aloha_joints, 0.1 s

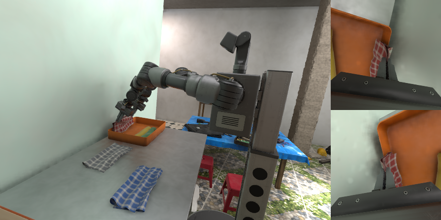R joints 100 4 -124 55 -48 5 51, 766 -113 108, 46 6 -88, -87 -12 -47, 4. L joints 100 -3 -122 55 -58 -1 71, 740 76 109, 47 6 -88, 87 12 47, 3. Torso joints 675. Base. Camera -1 984 452, 40 -89 -21, -90 -42 8
[1.737, -0.052, -2.126, 0.966, -1.008, -0.011, 1.237, 0.03, 1.737, 0.066, -2.168, 0.961, -0.833, 0.095, 0.893, 0.04, 0.675, 0.000, 0.000, 0.000]

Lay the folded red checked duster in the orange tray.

[1.720, -0.049, -2.127, 0.972, -0.999, -0.030, 1.241, 0.01, 1.717, 0.066, -2.169, 0.957, -0.821, 0.080, 0.891, 0.02, 0.675, 0.000, 0.000, 0.000]
